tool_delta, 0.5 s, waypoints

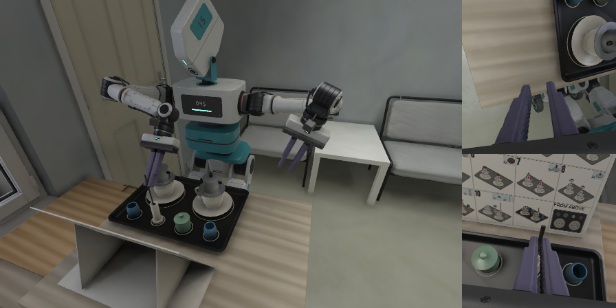R -291 480 636, -22 73 -64, -95 -1 32, 5. L 174 434 655, -32 94 11, -89 -34 31, 24. Base. Camera 1438, -1 50 86, 100 3 0

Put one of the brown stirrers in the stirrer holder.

R463500540500500500495 B500500500
